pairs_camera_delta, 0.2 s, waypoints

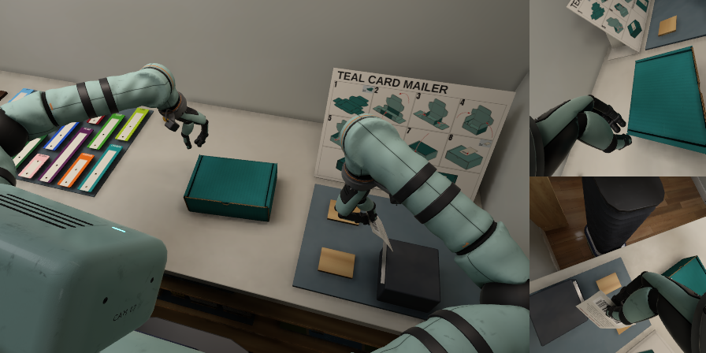R 201 81 659, 66 44 61, -75 47 47, 0, tips 13 33 104, 18 41 105, 3 42 105. L -180 -84 869, -18 73 66, -75 33 -57, 13, tips 12 -26 105, 18 -52 106, 4 -52 105. Base. Camera 1617, -2 -62 -79

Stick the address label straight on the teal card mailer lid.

R: position x=-55 y=-22 z=+22 rotation rx=-1.2 ry=-8.6 rz=-12.4 thumb thumb_x=+2 thumb_y=+15 thumb_z=-6 index index_x=-1 index_y=-8 index_z=-3 middle middle_x=+1 middle_y=-5 middle_z=-2 | L: position x=+0 y=+0 z=+0 rotation rx=+0.0 ry=+0.1 rz=-0.1 grip=-1 thumb thumb_x=+0 thumb_y=+0 thumb_z=+0 index index_x=+0 index_y=+0 index_z=+0 middle middle_x=+0 middle_y=+0 middle_z=+0 | base forward=+0 left=+0 turn_left=+0.0
